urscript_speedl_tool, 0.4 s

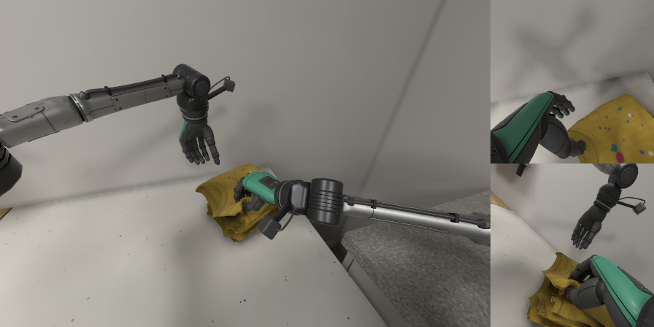R -3 339 345, -33 89 30, -56 -44 70, 3, tips 16 42 122, 21 60 125, 3 60 125, -13 55 122, -28 57 109. L -100 278 466, 32 93 -19, 59 -35 -73, 59, tips 15 -10 125, 21 -84 126, 4 -84 126, -12 -85 122, -27 -87 109. Base. Head -2 22. Camera 1270, 0 53 85, 100 -1 0

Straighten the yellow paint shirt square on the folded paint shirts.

speedl(in_tool([0.001, -0.006, -0.004, -0.18, -0.01, -0.01]), a=5) # right
rq_move(255) # right
set_thumb([0.000, 0.000, 0.000]) # right
set_index([0.000, 0.000, 0.000]) # right
set_middle([0.000, 0.000, 0.000]) # right
set_ring([0.000, 0.000, 0.000]) # right
set_little([0.000, 0.000, 0.000]) # right
speedl(in_tool([0.000, 0.000, 0.000, 0.00, 0.00, 0.00]), a=5) # left
rq_move(98) # left
set_thumb([0.000, 0.000, 0.000]) # left
set_index([0.000, 0.000, 0.000]) # left
set_middle([0.000, 0.000, 0.000]) # left
set_ring([0.000, 0.000, 0.000]) # left
set_little([0.000, 0.000, 0.000]) # left
set_base([0.000, 0.000, 0.000])
set_head([0.00, 0.00])
